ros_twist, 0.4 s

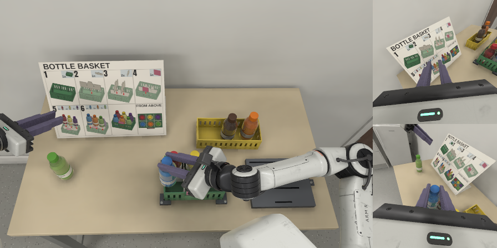R 453 124 1047, 54 64 -56, 76 -65 0, 29. L 642 444 1049, 62 -60 -51, -70 -72 0, 22. Base. Camera 112 141 1812, 51 -10 -85, -15 -99 3

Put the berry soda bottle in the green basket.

right_twist: {linear: {x: -0.011, y: -0.039, z: 0.005}, angular: {x: 0.00, y: 0.00, z: 0.02}}
right_gripper: {position: 0.000}
left_twist: {linear: {x: 0.000, y: 0.000, z: 0.000}, angular: {x: 0.00, y: 0.00, z: 0.00}}
left_gripper: {position: 0.022}
cmd_vel: {linear: {x: 0.000, y: 0.000}, angular: {z: 0.000}}
